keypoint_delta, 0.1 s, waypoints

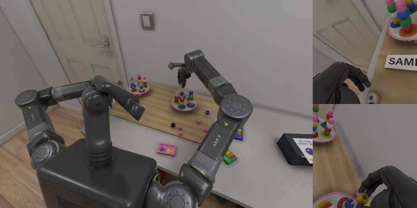R 117 499 768, 0 100 0, -17 0 99, 17, tips 15 32 124, 24 63 125, 6 63 125, -10 43 56, -22 42 51. L -324 593 744, 0 100 0, 32 0 -95, 30, tips 15 -25 125, 24 -70 126, 6 -69 125, -10 -40 66, -22 -39 59. Base. Camera 1403, -4 64 77, 100 7 0

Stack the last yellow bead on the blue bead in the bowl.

R500510500498500515503500485t500506498i500497499m500497499r500500500l501499501 L501510500499500496497500505t500500500i500499499m500500500r500500500l500500500 B500499500
